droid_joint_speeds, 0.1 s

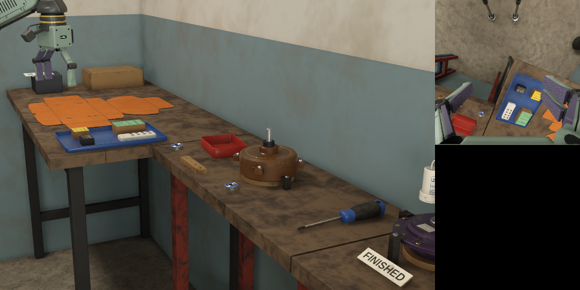R joints -71 118 52 103 50 115 129, 572 53 1008, 0 0 -100, 0 100 0, 120. Torso joints 476. Base. Camera -220 -1272 1282, 69 66 -28, 69 -72 0

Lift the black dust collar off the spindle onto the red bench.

[-0.04, -0.07, 0.04, 0.15, 0.04, -0.08, -0.03, 0.00, 0.102, 0.000, 0.000, 0.00]
